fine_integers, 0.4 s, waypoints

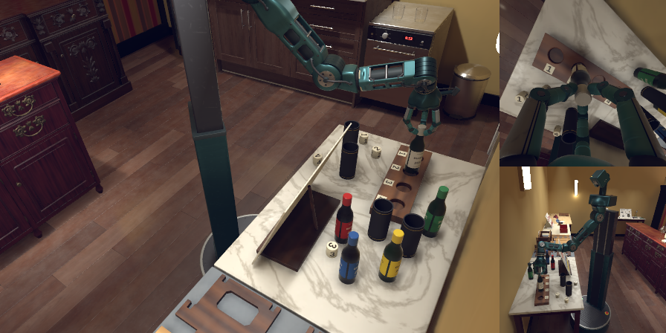R 559 -229 211, 9 -9 -99, -64 -77 1, 19, tips 0 -18 153, 15 9 152, -16 9 151. Base. Camera -140 -1142 946, 10 76 -64, 98 -19 -7
55864,-22941,21068,28980,-10558,1756,1926,0,-1811,15256,1527,882,15169,-1564,903,15107,0,0,0

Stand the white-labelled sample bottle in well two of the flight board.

55823,-22923,18810,29003,-10560,1621,399,-100,-388,14626,92,61,14407,-77,10,14229,-6,0,1
